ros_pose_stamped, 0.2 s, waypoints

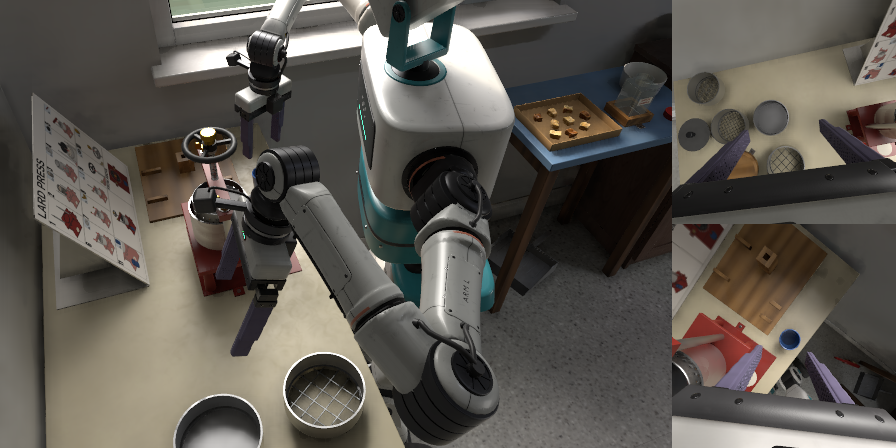R 340 -272 158, 9 -8 -99, -72 -70 -1, 80. L 369 309 312, 34 7 -94, 21 -98 0, 128. Base. Camera 284 798 997, -8 -69 -72, -100 8 4
right_pose: {position: {x: 0.3400, y: -0.2718, z: 0.1579}, orientation: {x: 0.919, y: -0.390, z: 0.055, w: 0.018}}
right_gripper: {position: 0.0796}
left_pose: {position: {x: 0.3690, y: 0.3087, z: 0.3120}, orientation: {x: -0.979, y: -0.103, z: -0.173, w: 0.017}}
left_gripper: {position: 0.1280}
base: {forward: 0.0000, left: 0.0000, turn_left: 0.000}

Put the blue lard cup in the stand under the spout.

right_pose: {position: {x: 0.3361, y: -0.2861, z: 0.1119}, orientation: {x: 0.932, y: -0.355, z: 0.064, w: 0.023}}
left_pose: {position: {x: 0.3688, y: 0.3087, z: 0.3119}, orientation: {x: -0.979, y: -0.105, z: -0.172, w: 0.018}}
